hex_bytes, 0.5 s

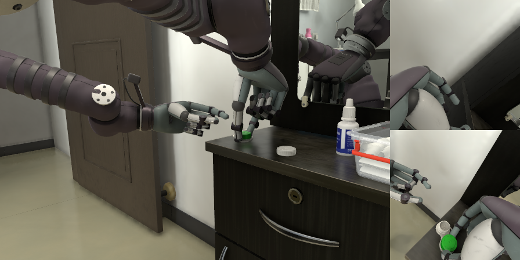R 87 151 651, -17 98 13, 62 0 78, 12, tips 15 23 139, 15 61 140, 7 37 66, -9 36 58, -23 36 52. L 46 146 776, 88 12 -46, -46 0 -89, 22, tips 15 -15 140, 15 -69 141, 6 -35 80, -9 -32 70, -22 -32 63. Camera 789, -1 21 98, 100 4 0

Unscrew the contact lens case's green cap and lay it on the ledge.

7F88D7801706807C4EFFF800800800800800800800800800800800800800800800800800800800800800CDE800800800800800800800800800800800800800800800
